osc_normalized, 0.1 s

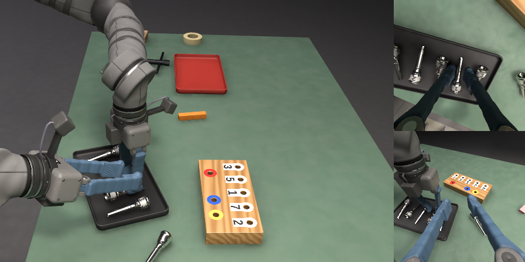R 526 -157 161, 60 67 -42, 77 -63 11, 35. L 503 -26 37, 0 0 -100, 60 -80 0, 18. Camera 720 -810 708, -9 83 -55, 99 15 6

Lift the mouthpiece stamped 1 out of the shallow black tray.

[0.000, 0.000, 0.000, 0.000, 0.000, 0.000, 0.43, 0.002, 0.001, -0.026, 0.000, 0.000, 0.000, 0.71]
